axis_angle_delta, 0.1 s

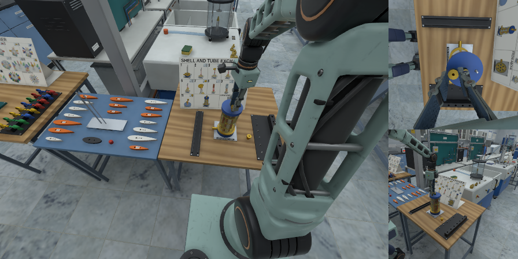R 476 23 248, 0 0 -100, 96 29 0, 24. Base. Camera -8 144 704, 58 7 -81, 12 -99 0

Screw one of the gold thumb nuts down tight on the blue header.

position: -0.1 -0.1 -0.1; rotation: 0.00 0.00 -1.00 27.1; gripper: 1.3
